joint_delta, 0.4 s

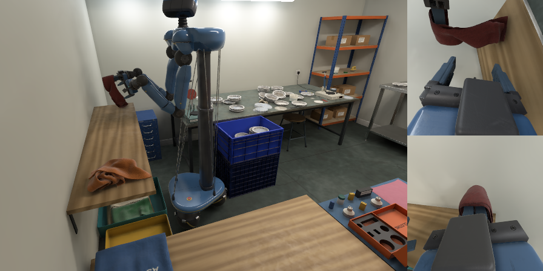R joints -6 5 135 16 -57 -14, 589 -105 1339, 93 34 -11, 35 -94 6, 8. L joints -2 3 140 41 -87 -115, 495 56 1284, 61 -67 -41, -28 30 -91, 87. Torso joints 840. Base. Camera 363 1708 1676, -24 -87 -44, -96 27 -2

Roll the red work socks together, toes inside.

R495514502478499353493 B500500500
